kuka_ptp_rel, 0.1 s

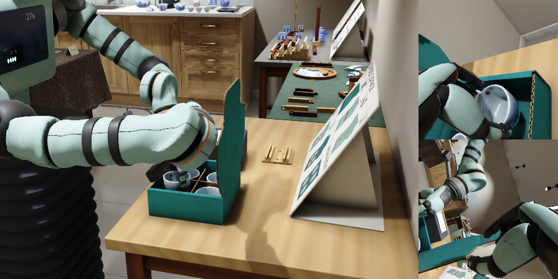R joints 58 33 -13 45 158 -120 -71, 573 -174 227, 20 71 -67, -48 67 57, 19, tips 13 17 104, 13 62 105, 5 37 63. L joints 54 20 -56 93 59 -78 50, 469 -61 74, 0 0 -100, -71 71 0, 34, tips 13 -7 104, 13 -71 105, 5 -38 53. Torso joints 295. Base. Camera 781 -904 521, -25 89 -37, 96 26 -1

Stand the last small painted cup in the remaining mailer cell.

L: PTP_REL {A1 -0.60, A2 -0.29, A3 -0.37, A4 -0.93, A5 -0.98, A6 1.29, A7 -0.75}
L: GRIP(19.1)
